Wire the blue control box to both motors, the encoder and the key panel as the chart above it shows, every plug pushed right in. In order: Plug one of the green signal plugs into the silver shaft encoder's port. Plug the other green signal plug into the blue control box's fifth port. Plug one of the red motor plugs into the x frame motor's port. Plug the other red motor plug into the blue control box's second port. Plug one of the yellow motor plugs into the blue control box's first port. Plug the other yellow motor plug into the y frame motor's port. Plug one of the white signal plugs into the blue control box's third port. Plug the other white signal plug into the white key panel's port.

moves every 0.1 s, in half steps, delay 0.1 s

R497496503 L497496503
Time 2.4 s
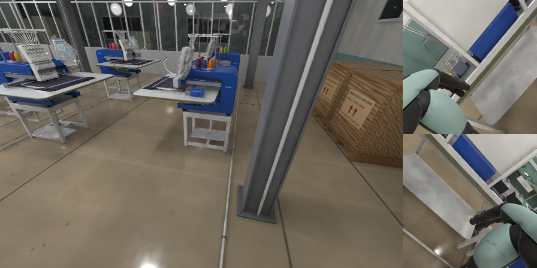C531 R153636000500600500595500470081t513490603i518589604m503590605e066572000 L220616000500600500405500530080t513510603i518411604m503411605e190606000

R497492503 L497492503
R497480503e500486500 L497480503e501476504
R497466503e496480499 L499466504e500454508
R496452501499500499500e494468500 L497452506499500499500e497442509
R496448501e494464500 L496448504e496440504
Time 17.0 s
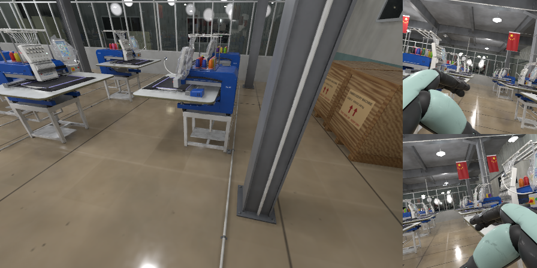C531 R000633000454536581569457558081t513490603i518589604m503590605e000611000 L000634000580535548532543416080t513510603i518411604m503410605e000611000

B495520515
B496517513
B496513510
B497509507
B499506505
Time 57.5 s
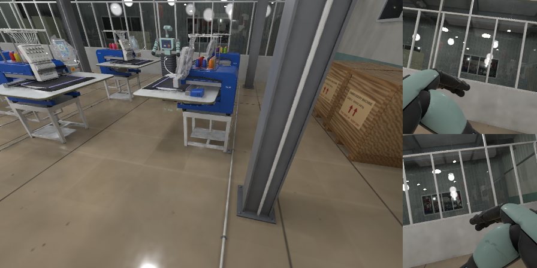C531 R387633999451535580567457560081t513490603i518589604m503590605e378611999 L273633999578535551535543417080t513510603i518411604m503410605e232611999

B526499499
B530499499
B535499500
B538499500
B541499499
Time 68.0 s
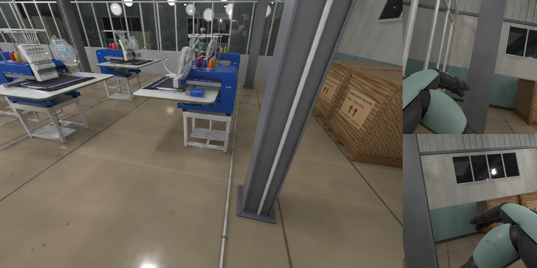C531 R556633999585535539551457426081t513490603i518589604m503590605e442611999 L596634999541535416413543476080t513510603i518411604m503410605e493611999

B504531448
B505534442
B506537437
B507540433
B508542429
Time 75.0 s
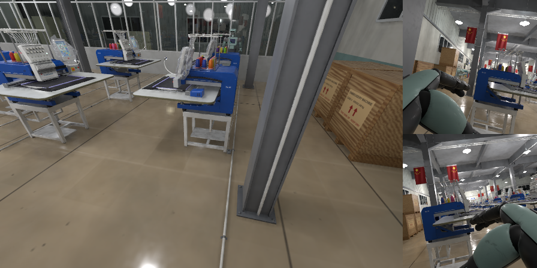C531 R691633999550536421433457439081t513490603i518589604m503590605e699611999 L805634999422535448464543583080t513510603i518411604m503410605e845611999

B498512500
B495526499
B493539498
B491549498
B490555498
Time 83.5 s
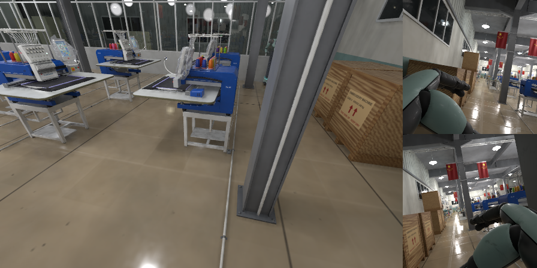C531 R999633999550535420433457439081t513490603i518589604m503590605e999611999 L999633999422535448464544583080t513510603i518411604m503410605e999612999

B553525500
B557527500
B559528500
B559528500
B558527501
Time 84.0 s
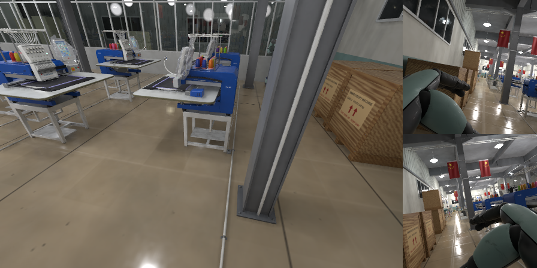C531 R999633999550536421433457439081t513490603i518589604m503590605e999611999 L999634999422535448464543583080t513510603i518411604m503410605e999611999

B555526501
B549524500
B542520500
B535516500
B526512500
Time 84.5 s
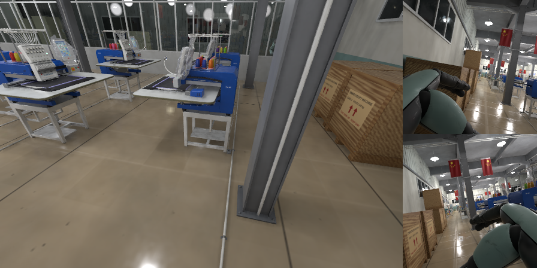C531 R999633999550536421433457439081t513490603i518589604m503590605e999611999 L999634999422535448464543583080t513510603i518411604m503410605e999611999

B516508500
hold
hold
hold
hold
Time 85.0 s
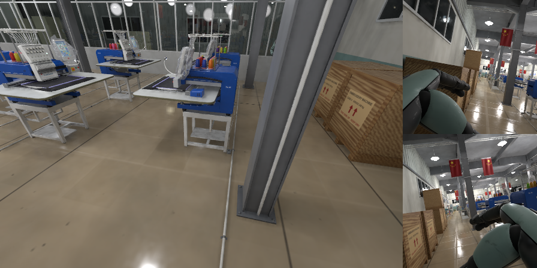C531 R999633999550536421433457439081t513490603i518589604m503590605e999611999 L999634999422535448464543583080t513510603i518411604m503410605e999611999

hold
hold
hold
B502500500
B506500500
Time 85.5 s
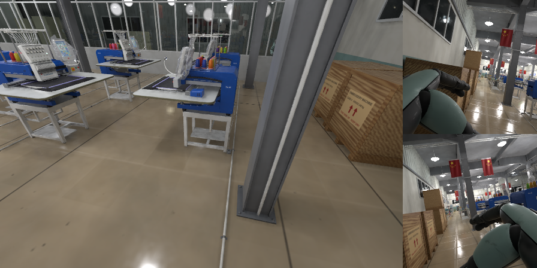C531 R999633999550536421433457439081t513490603i518589604m503590605e999611999 L999634999422535448464543583080t513510603i518411604m503410605e999611999

B509500500
B513500500
B517499500
B521499500
B525500500
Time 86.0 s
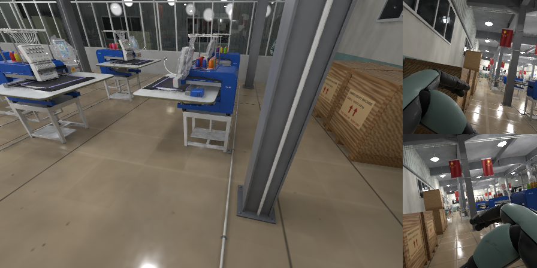C531 R999633999550535421433457439081t513490603i518589604m503590605e999611999 L999634999422535448464543583080t513510603i518411604m503410605e999611999

B528500500
B531499500
B535499500
B538499500
B541499500
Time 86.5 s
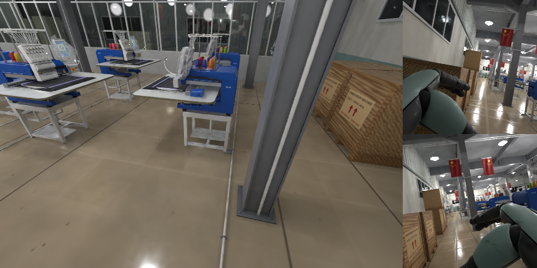C531 R999633999550535421433457439081t513490603i518589604m503590605e999611999 L999634999422535448464543583080t513510603i518411604m503410605e999611999

B545499500
B548499500
B550499500
B553499500
B556499500
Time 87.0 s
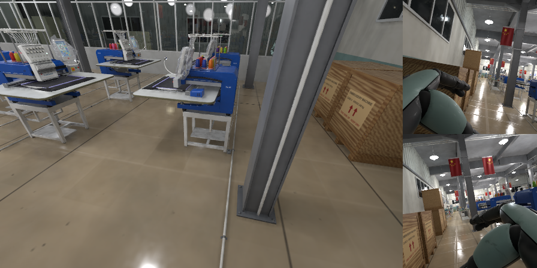C531 R999633999550536421433457439081t513490603i518589604m503590605e999611999 L999634999422535448464543583080t513510603i518411604m503410605e999611999

B558499500
B561498500
B563498500
B565499500
B567499500
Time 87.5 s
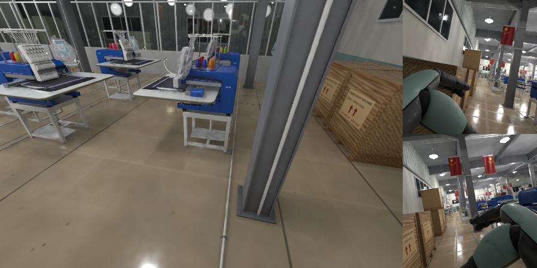C531 R999633999550536421433457439081t513490603i518589604m503590605e999611999 L999634999422535448464543583080t513510603i518411604m503410605e999611999

B568498500
B570498500
B571499500
B572499500
B574498500
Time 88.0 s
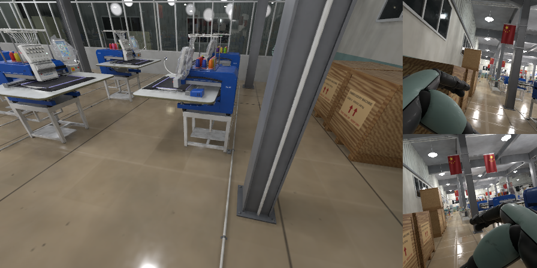C531 R999633999550535421433457439081t513490603i518589604m503590605e999611999 L999634999422535448464543583080t513510603i518411604m503410605e999611999

B575498500
B575498500
B575498500
B575498500
B576499500
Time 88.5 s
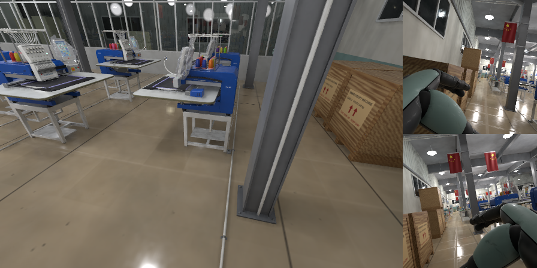C531 R999633999550536421433457439081t513490603i518589604m503590605e999611999 L999634999422535448464543583080t513510603i518411604m503410605e999611999

B575499500
B575498500
B574498500
B573498500
B573498500
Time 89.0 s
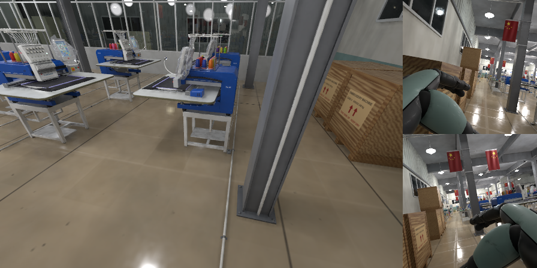C531 R999633999550536421433457439081t513490603i518589604m503590605e999611999 L999634999422535448464543583080t513510603i518411604m503410605e999611999

B572499500
B570499500
B568498500
B567498500
B566499500
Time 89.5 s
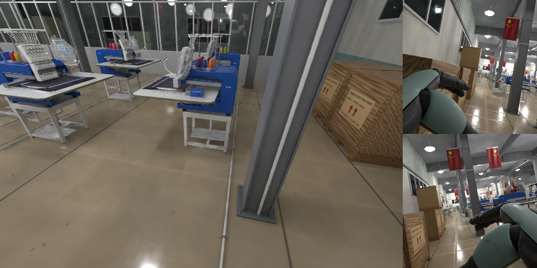C531 R999633999550536421433457439081t513490603i518589604m503590605e999611999 L999634999422535448464543583080t513510603i518411604m503410605e999611999

B564499500
B561499500
B558498500
B557498500
B554499500
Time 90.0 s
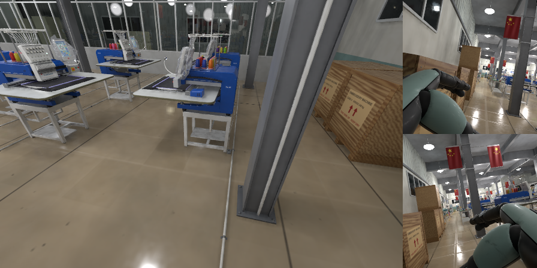C531 R997633999550536421433457439081t513490603i518589604m503590605e999611999 L999634999422535448464543583080t513510603i518411604m503410605e999611999

B551499500
B548499500
B545499500
B542499500
B539499500
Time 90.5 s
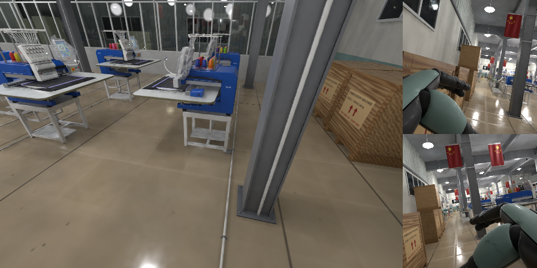C531 R990633999550536421433457439081t513490603i518589604m503590605e999611999 L999634999422535448464543583080t513510603i518411604m503410605e999611999

B535499500
B532499500
B529500500
B525500500
B521499500
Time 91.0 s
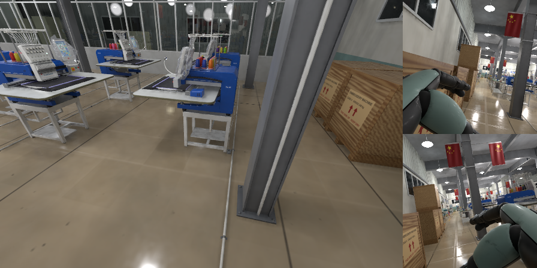C531 R986633999550536421433457439081t513490603i518589604m503590605e994611999 L999634999422535448464543583080t513510603i518411604m503410605e999611999

B518499500
B514500500
B510500500
B506500500
hold
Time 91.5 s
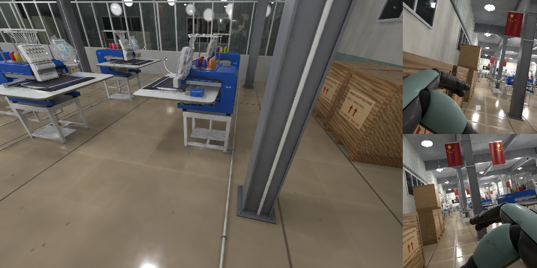C531 R983633999550536421433457439081t513490603i518589604m503590605e992611999 L999634999422535448464543583080t513510603i518411604m503410605e999611999

B502500500
B505500500
B509500500
B512500500
B516499500
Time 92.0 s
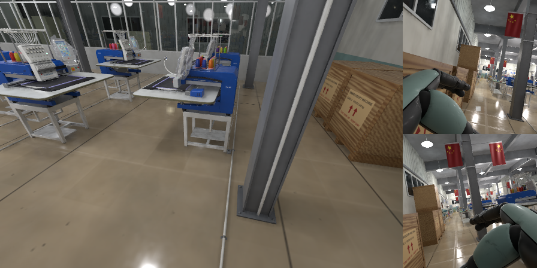C531 R983633999550535421433457439081t513490603i518589604m503590605e991611999 L999633999422535448464543583080t513510603i518411604m503410605e999611999

B520499500
B524500500
B527500500
B531499500
B534499500
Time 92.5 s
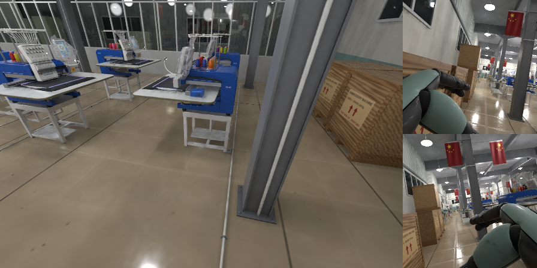C531 R981633999550535421433457439081t513490603i518589604m503590605e988611999 L999634999422535448464543583080t513510603i518411604m503410605e999611999

B537499500
B541499500
B544499500
B547499500
B550499500
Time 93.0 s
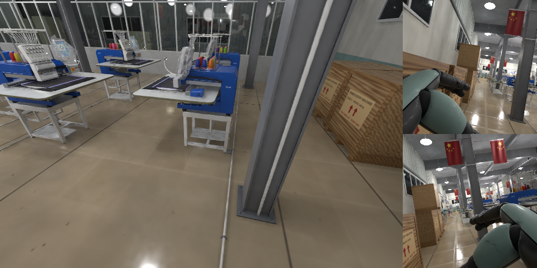C531 R975633999550535421433457439081t513490603i518589604m503590605e983611999 L999634999422535448464543583080t513510603i518411604m503410605e999611999

B553499500
B555499500
B558499501
B560499501
B562498500
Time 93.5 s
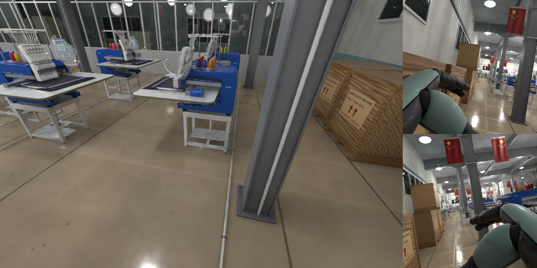C531 R969633999550535421433457439081t513490603i518589604m503590605e977611999 L999634999422535448464543583080t513510603i518411604m503410605e999611999

B564498500
B567499500
B569499500
B570498500
B571498500
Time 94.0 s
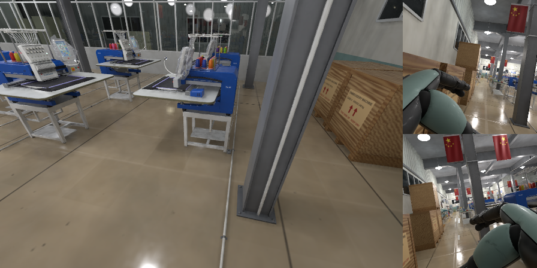C531 R960633999550535421433457439081t513490603i518589604m503590605e968611999 L999634999422535448464543583080t513510603i518411604m503410605e999611999

B572499501
B573499501
B574498500
B574498500
B575499500
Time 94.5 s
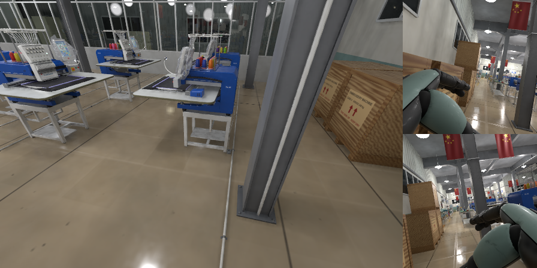C531 R952633999550535421434457439081t513490603i518589604m503590605e959611999 L999634999422535448464543583080t513510603i518411604m503410605e999611999

B576499500
B576498500
B575498500
B575498501
B575498501
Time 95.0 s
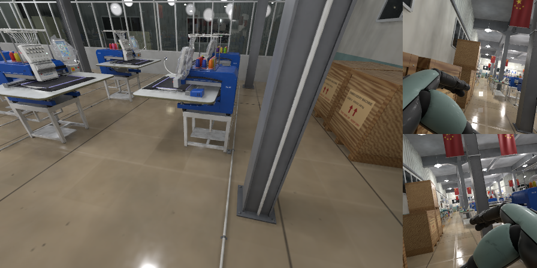C531 R943633999550536421434457439081t513490603i518589604m503590605e949611999 L999634999422535448464543583080t513510603i518411604m503410605e999611999

B574499500
B572499500
B571498500
B571498500
B570499500
